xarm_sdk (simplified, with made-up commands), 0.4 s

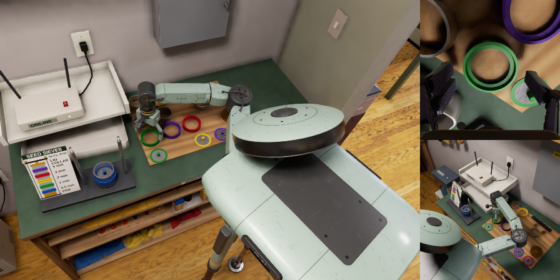R 697 37 857, 0 0 -100, -91 -41 0, 100. Base. Camera -50 462 1975, 40 -44 -80, -64 -76 11
arm.set_servo_cartesian([696.8, 36.8, 857.1, -180.0, -0.2, -66.0])
arm.set_gripper_position(706)
base.move(0.0, 0.0, 0.0)

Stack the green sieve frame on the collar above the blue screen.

arm.set_servo_cartesian([696.6, 36.2, 831.3, -180.0, -0.2, -66.1])
base.move(-0.2, 0.1, 0.0)
